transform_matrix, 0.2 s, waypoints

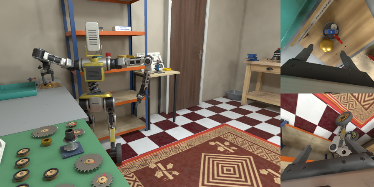R 62 -414 602, 14 32 -94, -91 40 0, 110. L 154 490 882, 1 1 -100, 82 -58 0, 90. Base. Camera -1733 -201 1244, 95 -13 -28, -14 -99 -2
right matrix: -0.379 -0.914 0.142 0.062 -0.858 0.405 0.315 -0.414 -0.346 -0.002 -0.938 0.602; gripper: 0.110
left matrix: 0.578 0.816 0.007 0.154 0.816 -0.578 0.009 0.490 0.011 0.000 -1.000 0.882; gripper: 0.090
base: 0.000 0.000 0.000

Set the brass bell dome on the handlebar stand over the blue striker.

right matrix: -0.379 -0.914 0.142 0.062 -0.858 0.405 0.316 -0.414 -0.346 -0.002 -0.938 0.602
left matrix: 0.578 0.816 0.006 0.153 0.816 -0.578 0.007 0.488 0.009 0.001 -1.000 0.872; gripper: 0.089
